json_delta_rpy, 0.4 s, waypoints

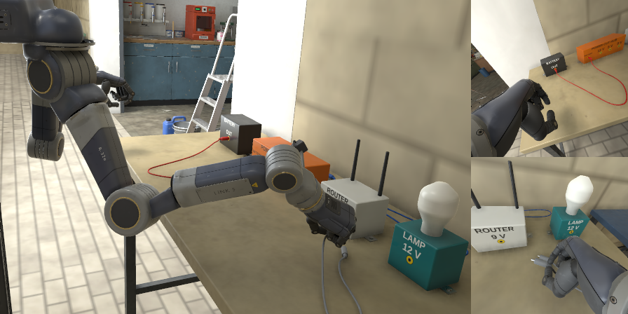R 573 -485 51, 25 38 -89, 84 -54 0, 0, tips 17 34 107, 19 55 109, 7 44 68, -10 41 60, -21 40 55. L 310 329 153, 22 -32 -92, -97 -9 -21, 5, tips 18 -32 106, 18 -62 108, 6 -43 74, -10 -40 66, -21 -39 59. Base. Camera -1 -1150 499, 43 85 -32, 90 -43 7

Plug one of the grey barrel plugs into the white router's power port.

{"right": {"position": {"x": -15.8, "y": 34.8, "z": 4.3}, "rotation": {"roll": 0.0, "pitch": 0.0, "yaw": -18.2}, "thumb": {"thumb_x": 1.0, "thumb_y": 4.5, "thumb_z": -2.0}, "index": {"index_x": 1.0, "index_y": -4.5, "index_z": -2.5}, "middle": {"middle_x": 0.0, "middle_y": 0.0, "middle_z": -1.5}, "ring": {"ring_x": 0.2, "ring_y": -0.2, "ring_z": 0.1}, "little": {"little_x": 0.5, "little_y": 0.0, "little_z": -0.1}}, "left": {"position": {"x": -0.2, "y": 0.2, "z": 0.0}, "thumb": {"thumb_x": 0.0, "thumb_y": -0.1, "thumb_z": 0.0}, "index": {"index_x": -0.1, "index_y": -0.5, "index_z": -0.1}, "middle": {"middle_x": -0.1, "middle_y": -0.2, "middle_z": -0.5}, "ring": {"ring_x": 0.0, "ring_y": 0.0, "ring_z": 0.1}, "little": {"little_x": 0.3, "little_y": 0.0, "little_z": 0.1}}, "base": {"forward": 0.1, "left": 0.0, "turn_left": 0.0}}
